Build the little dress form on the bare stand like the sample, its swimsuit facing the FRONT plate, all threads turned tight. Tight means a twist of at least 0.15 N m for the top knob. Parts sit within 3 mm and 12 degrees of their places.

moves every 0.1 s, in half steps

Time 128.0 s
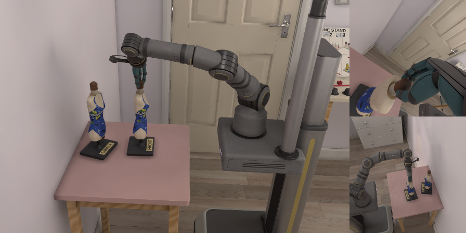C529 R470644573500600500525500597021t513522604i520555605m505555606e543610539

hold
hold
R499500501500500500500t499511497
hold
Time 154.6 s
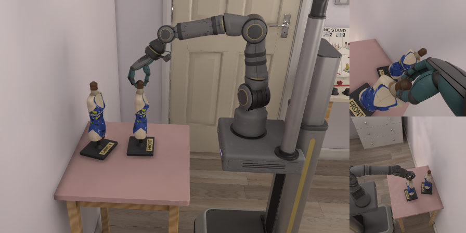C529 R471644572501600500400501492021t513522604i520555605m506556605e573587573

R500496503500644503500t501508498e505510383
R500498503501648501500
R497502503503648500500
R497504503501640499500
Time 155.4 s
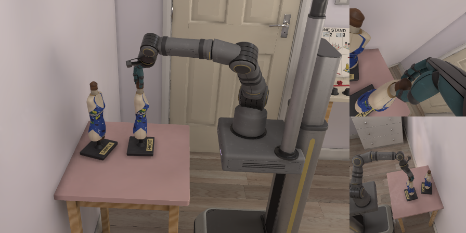C529 R470644573500600500465500594021t513522604i521555605m506556605e560602536

hold
hold
hold
R500500503500500500500
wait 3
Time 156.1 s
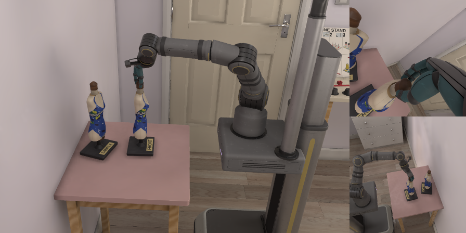C529 R470644573499600500469500595021t513521604i520554605m506555605e558603536

R500500503500500500500
hold
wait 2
R501500501499496499500t500507498i499497499m499495498
R503500500499494499500t500502500i500499500m500498500
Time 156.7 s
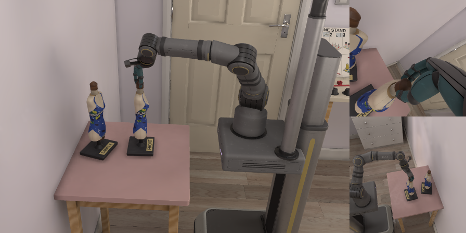C529 R470644573500600500469500595021t513521604i520554605m505555605e558603535

Rt500499500i500501500m500501500
R503498500500488500500t500499500i500501500m500502500
R503496500500460500500t500498500i500502500m500502500
R501494501500424500500t500497500i500502500m500502500
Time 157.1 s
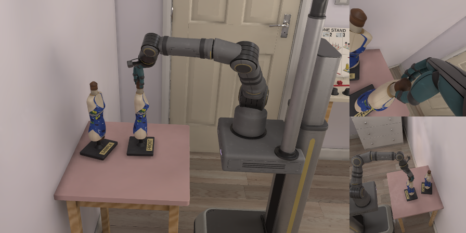C529 R470644573500600500458500591025t513519604i521557605m505558605e560601536

R501494501500388500500t500496500i500504500m500504500
R501496501500368500500t500498500
R500500500499362501500
R499506501500362500500
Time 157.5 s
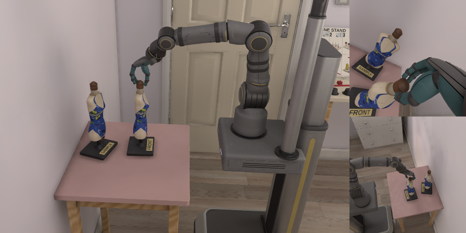C529 R471642573499600500408500540031t513517604i521560605m505561605e573589555

R499512501499364499500
R497510500501362499500i500499500
R497504500500360500500i500502500m500501500
R499500501500354503500
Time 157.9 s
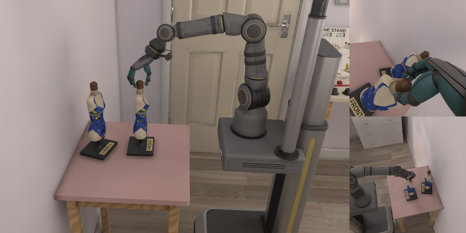C529 R471644572501600500406501465032t513517604i521561605m505562605e572588574

R499498501499356504500i499502500m500501500
R500498503497364503500
R499500504499398501500
R499502504500440500500
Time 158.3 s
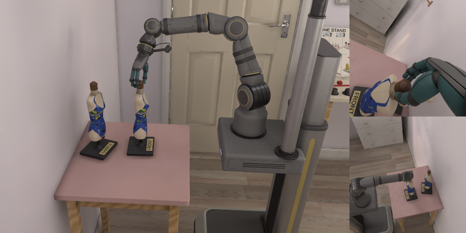C529 R471644573500600500452500412033t513517604i520562605m505562605e560595594

hold
Rt499499500
hold
hold
Rt500504500i500496500m500496500
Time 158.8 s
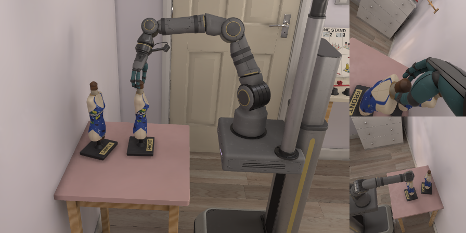C529 R471644573500600500457500409034t513516604i520562605m505562605e557597596

R500498500i500495500m500495500
Ri500495500m500495500
R500498500500502500500t500504500i500495500m500495500
Ri500495500m500495500
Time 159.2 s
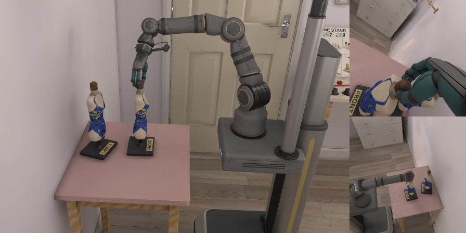C529 R471644573500600500457500410024t513520604i520556605m505557606e557597596

Rt500499500i500495500m500499500
R499500501500502500500t500504499i500497499m500497498
R499500501500506500500t502518495i499492497m499491496
R499500501500526500500t503529490i498487495m499486494
R499500501500548500500t502523493i498490497m499488496
